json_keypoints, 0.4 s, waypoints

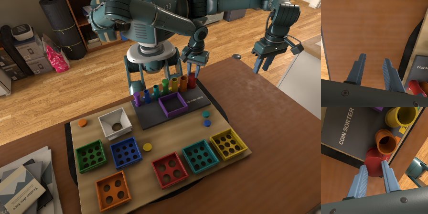R 288 140 111, 0 -1 -100, -65 -76 0, 27. L 424 370 196, 1 1 -100, 10 -100 -1, 33. Base. Camera 912 -120 683, -63 9 -77, 21 98 -5
{"right": {"points": [287.4, 140.7, 231.1, 302.9, 157.9, 111.0, 272.5, 122.1, 111.1]}, "left": {"points": [423.5, 368.8, 315.5, 426.6, 343.3, 195.4, 421.6, 395.7, 195.7]}, "base": [0.0, 0.0, 0.000]}

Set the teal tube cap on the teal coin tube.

{"right": {"points": [293.8, 140.2, 240.6, 313.4, 162.3, 120.6, 275.4, 117.3, 120.6]}, "left": {"points": [423.3, 368.4, 316.4, 426.5, 342.9, 196.2, 421.5, 395.3, 196.5]}, "base": [-0.1, -0.2, 0.000]}
